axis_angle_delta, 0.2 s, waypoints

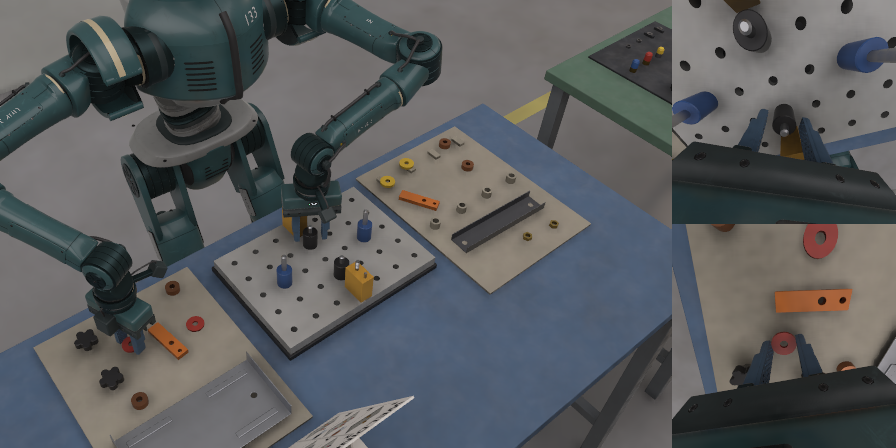R 381 -400 881, 0 0 -100, 94 34 0, 33. L 391 0 915, -1 -1 -100, -50 -86 1, 44. Base. Camera 1176 -602 1971, -53 45 -72, 63 78 3

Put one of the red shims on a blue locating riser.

right position: 0.8 3.6 3.0; rotation: 0.02 -0.01 -1.00 3.4; gripper: 0.0
left position: -0.1 0.8 4.5; rotation: 0.65 0.76 -0.03 0.1
base: 0.0 0.0 0.0
